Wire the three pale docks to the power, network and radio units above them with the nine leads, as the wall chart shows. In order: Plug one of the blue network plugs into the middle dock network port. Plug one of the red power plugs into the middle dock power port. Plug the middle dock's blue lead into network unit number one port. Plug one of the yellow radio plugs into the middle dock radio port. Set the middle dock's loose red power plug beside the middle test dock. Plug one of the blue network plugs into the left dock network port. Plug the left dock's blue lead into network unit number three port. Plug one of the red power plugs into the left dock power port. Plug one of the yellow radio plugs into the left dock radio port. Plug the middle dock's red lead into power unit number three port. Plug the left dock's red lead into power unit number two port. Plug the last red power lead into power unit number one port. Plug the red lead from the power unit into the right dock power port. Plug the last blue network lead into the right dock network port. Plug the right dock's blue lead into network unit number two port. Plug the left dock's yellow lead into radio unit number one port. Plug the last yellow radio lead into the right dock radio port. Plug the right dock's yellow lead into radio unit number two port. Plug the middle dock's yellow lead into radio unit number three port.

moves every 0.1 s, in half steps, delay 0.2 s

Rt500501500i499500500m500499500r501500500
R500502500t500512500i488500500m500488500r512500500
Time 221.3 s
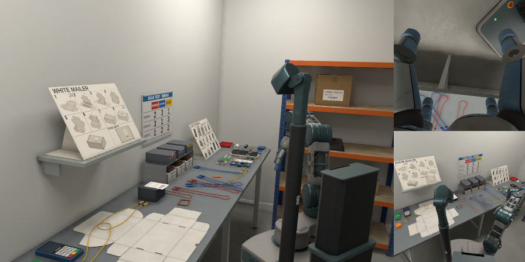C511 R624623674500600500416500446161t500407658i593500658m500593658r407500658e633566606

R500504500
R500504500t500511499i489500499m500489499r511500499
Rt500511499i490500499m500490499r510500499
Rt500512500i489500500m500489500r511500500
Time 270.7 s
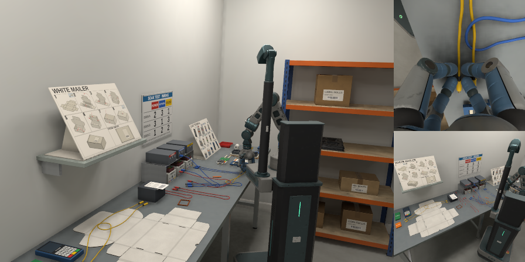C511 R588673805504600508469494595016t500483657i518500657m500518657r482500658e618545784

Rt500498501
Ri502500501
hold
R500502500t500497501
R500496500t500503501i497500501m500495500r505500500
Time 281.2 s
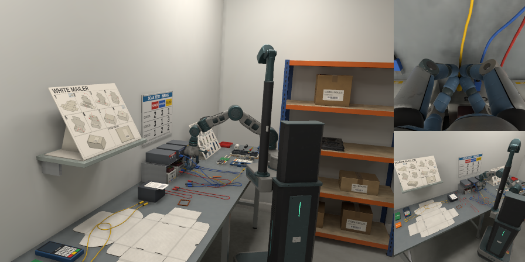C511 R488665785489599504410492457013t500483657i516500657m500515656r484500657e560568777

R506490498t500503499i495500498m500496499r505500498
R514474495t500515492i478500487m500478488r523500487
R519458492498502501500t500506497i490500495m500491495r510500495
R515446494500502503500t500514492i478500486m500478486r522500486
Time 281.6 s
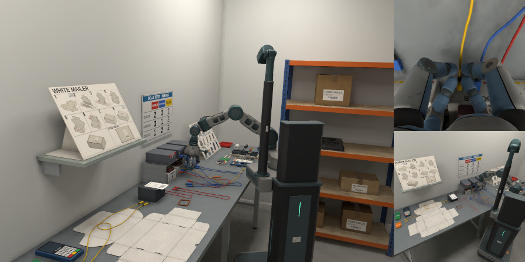C511 R489664785489599504410492457014t500483657i516500656m500516656r484500656e560567776

R510428493502504503500t500495503i506500504m500505503r495500503e537472493
R505406489503504505500t500496502i504500503m500503502r497500502
R503396473503506508500i504500502m500502501
R503402442504508509500t500502500i497500499m500496499r503500499
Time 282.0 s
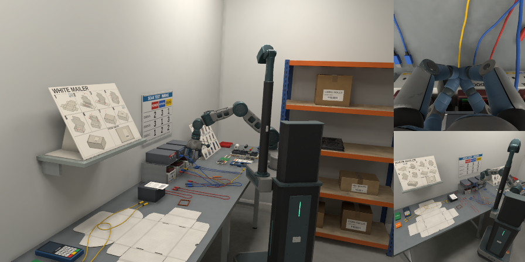C511 R492651783486599505409490459007t500487655i512500655m500512655r489500655e567561776

R504428409504510509500t500513493i481500489m500481489r518500489
R507464382504508509500t500521487i469500478m500469478r530500478
R507508375506508508500t500495503i506500503m500505503r494500503
R505544382507508510500t500496502i504500502m500502501r496500502
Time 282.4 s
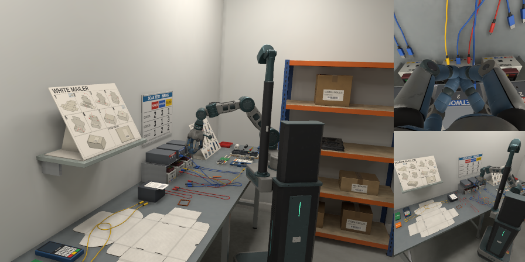C511 R493633769479597509408483464002t500489654i510500654m500510654r491500654e575553769

R504572409505508511500i503500501
R504588443504508509500t500498501i504500502m500504501r496500502
R505588472503506508500
R501572487502504506500m500503501
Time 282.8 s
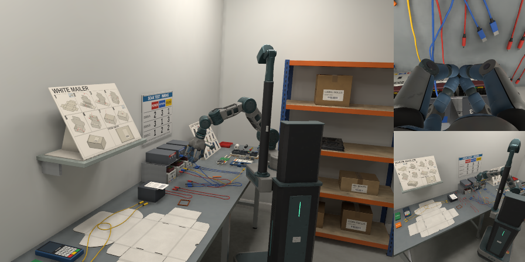C511 R494643747473595514407478469009t500486656i513500656m500513656r487500656e575553757

R502546496i500500501m500500501r499500501
R503520500
hold
R500500500
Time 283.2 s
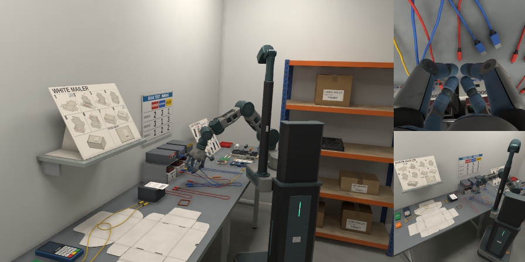C511 R494656744470594516407476471013t500484657i516500658m500516657r484500657e571558753

hold
R500508500499500496500
R503522498494500487500
R507536495489498481500
R507544495485498476500
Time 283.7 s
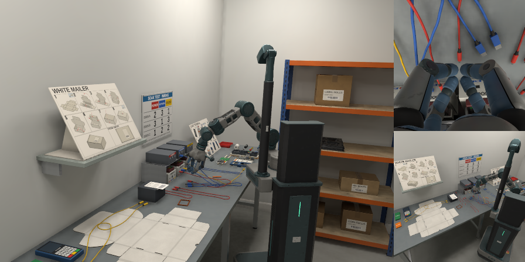C511 R494657744471594516407477471012t500484657i515500658m500515658r484500658e570558753

R507542495487498478500e463536514
R505534497489500481500
R506522498491500487500t500497501i503500500m500503500r498500500
hold
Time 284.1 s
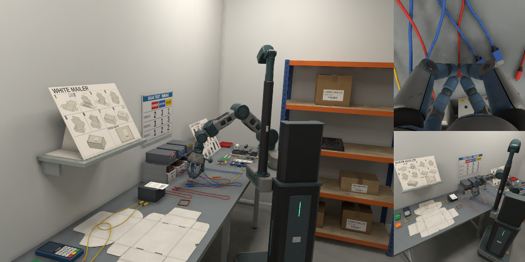C511 R495666743486599508405489472012t500484657i515500658m500515658r484500658e563564755

Rt500498500r498500500
hold
R500504500
R500514500
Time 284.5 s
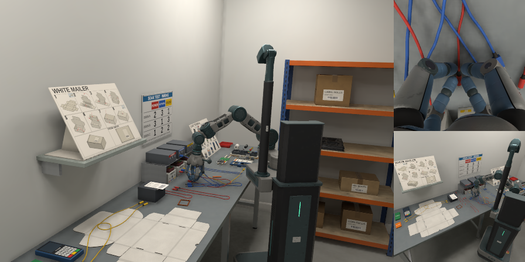C511 R496669742492600504404494472017t500482658i518500658m500518658r482500658e561566756

R500520500
R500520500
R500516500
hold
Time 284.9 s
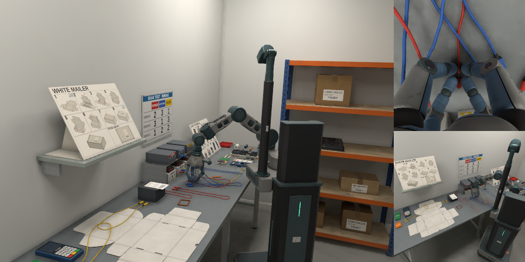C511 R496671742492600504404494472018t500482657i518500658m500518658r482500658e560567756

Ri501500500
hold
hold
R500500500i502500501
R500496500t500504501i497500501m500495500r506500500
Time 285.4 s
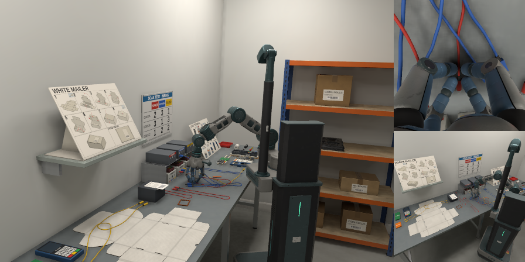C511 R496672742492600503404494472017t500482657i517500657m500518658r482500658e559568756

R500496500i496500501
Rt500505500i495500500m500495500r506500500
R500498500t500506500i494500500m500494500r506500500
Rt500506500i494500500m500494500r506500500
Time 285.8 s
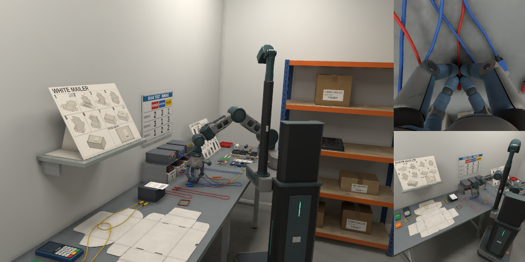C511 R496672742492600504404494472010t500485658i515500658m500514658r486500658e560568756

Rt500506499i494500499m500494499r507500499
Rt500509496i488500494m500488494r513500494
Rt500524485i466500476m500467477r534500476
Rt500520488i472500482m500473482r528500481
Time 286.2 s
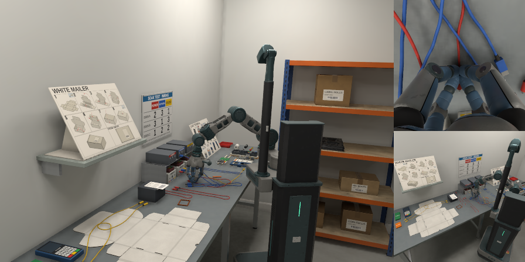C511 R496672742492600504404493472003t500489659i512500659m500511659r490500659e560567756

Rt500521487i471500480m500470479r531500478
Rt500532475i455500459m500455459r546500457
Rt500537468i450500447m500449447r552500445
hold
R502498499i451500448
R502486499t500536470
R502472499
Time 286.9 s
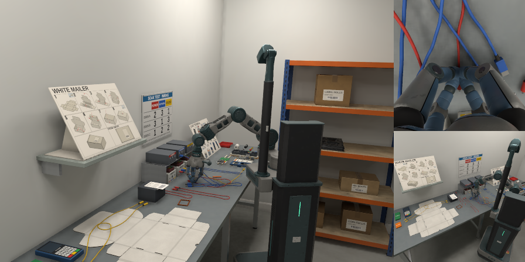C511 R496672742492600504404493472000t500492657i508500657m500510658r490500659e560567756

R504466499
R504468499
R502480499
hold
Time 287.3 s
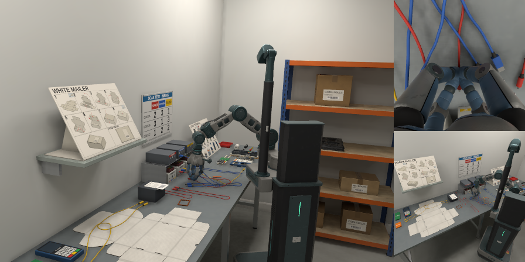C511 R497667742492600504404493472000t500492657i508500658m500510658r490500659e561565756

hold
hold
R493500517500494500500
R484502536500488500500
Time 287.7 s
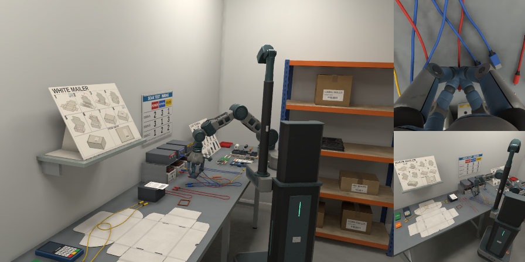C511 R497665742492600504404494472000t500492657i508500658m500510658r490500659e562564756

R477508551500484500500
R477514551500482500500
R482520540500486500500
R490526524501492502500
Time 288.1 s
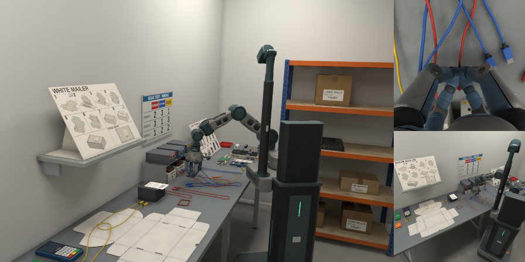C511 R493666750492600503407494463000t500492657i508500658m500510658r490500659e561565759

R495524511501496502500
R501522504
R498512501
hold
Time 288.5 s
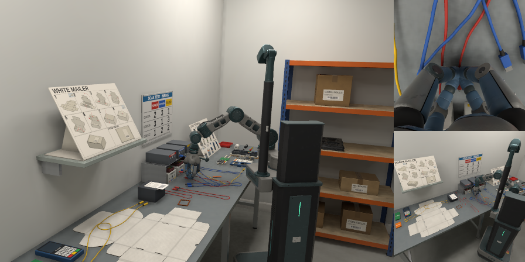C511 R491671754492600503409494458000t500492657i508500658m500510658r490500659e558568762

R500500500r550500446
hold
Ri451500449m500451449r550500447
Rt500526479i461500464m500461464r540500463
Rt500507493i486500488m500486488r514500487
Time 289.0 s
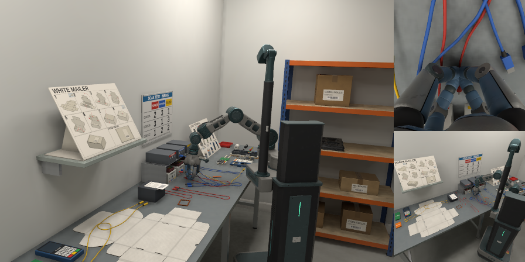C511 R491672754492600503409494458000t500492657i509500658m500509658r492500658e557569762

Rt500492500i507500499m500507499r493500498
Rt500491501i509500500m500510500r490500500
Rm500508501r491500501
Rr495500501
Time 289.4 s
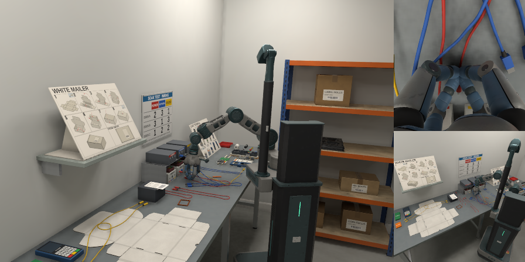C511 R491672754492600503409494458006t500487656i512500656m500512656r488500656e557569762

Ri502500501
R500498500t500497500i503500500m500503500r497500500
R502484499500498500500i503500500
R500466497501496502500
R503454490502490506500
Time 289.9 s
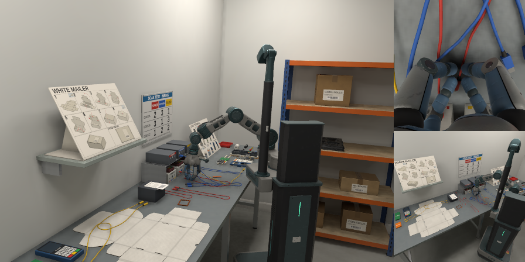C511 R491672754492600503409494458019t500481657i519500657m500519657r481500657e557569762

R505452479503482510500
R506450464503472515500
R508452453504466519500
R511468439503462522500
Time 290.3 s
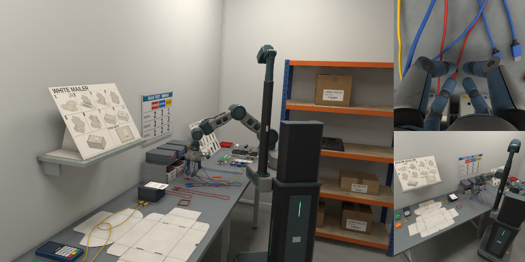C511 R491663752487599503413490451023t500479657i521500657m500521657r479500657e562564761

R513484432502462520500
R511496439500468517500
R508500453499476513500
R506500474499488508500
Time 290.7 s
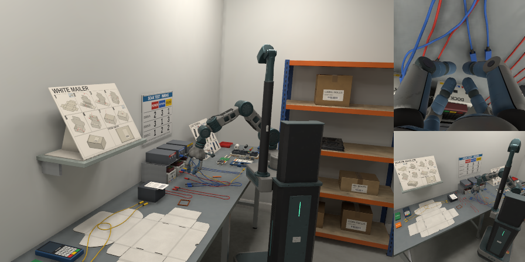C511 R493656740472596500431480430023t500479657i521500657m500521657r479500657e571558758

hold
R500500500500500500500
hold
R500504500
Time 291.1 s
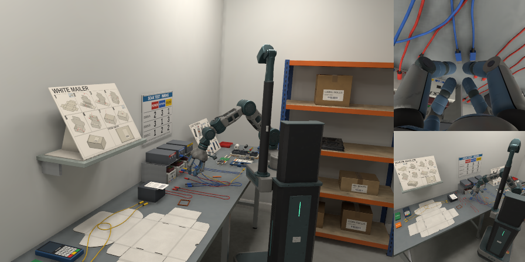C511 R494656733466594496441475423023t500479657i521500657m500521657r479500657e574557756

R498518501500496500500e498516501
R495538503500490500500e487524502
R495550503500488500500
R495552503500488500500
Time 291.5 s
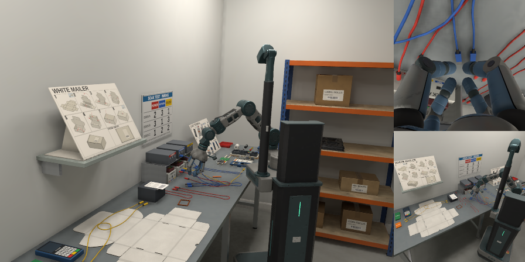C511 R494658733466594496442476422023t500479657i521500657m500521657r479500657e574558756

R498542501
R498530501498496501500
R498524501
R501520502
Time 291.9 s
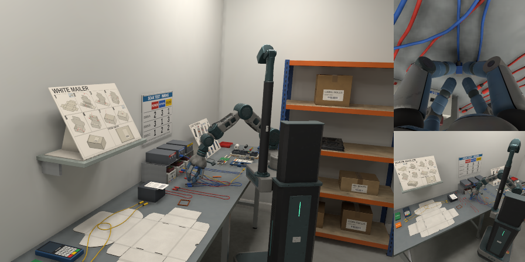C511 R493668734467594494448476418023t500479657i521500657m500521657r479500657e569563756

R502512499
R502506499
Ri501500501
Rt500503501i497500501m500496500r505500500
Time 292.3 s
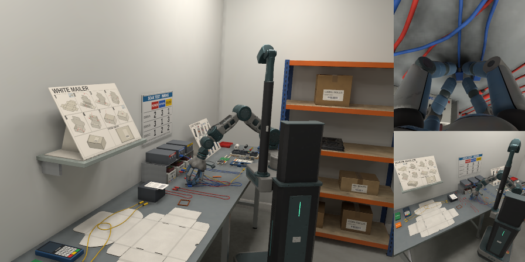C511 R493672734466594493449475418022t500480657i520500657m500521657r479500657e568565756

hold
Rt500504500i496500500m500496500
Rt500504500i496500500m500496500r505500500
Rt500504500i496500500m500496500r505500500
Rt500499501i497500501m500496500r502500500
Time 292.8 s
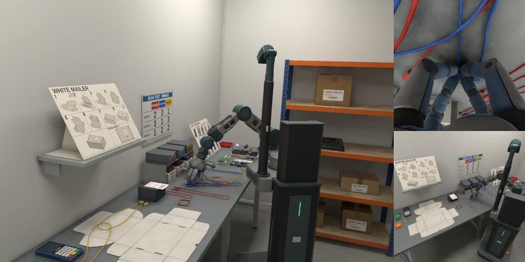C511 R493672734466594493449475418014t500484657i516500657m500517657r483500657e568565756

Rt500504498i494500497m500492496r508500496
hold
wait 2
R500492500
R498482501502504499500
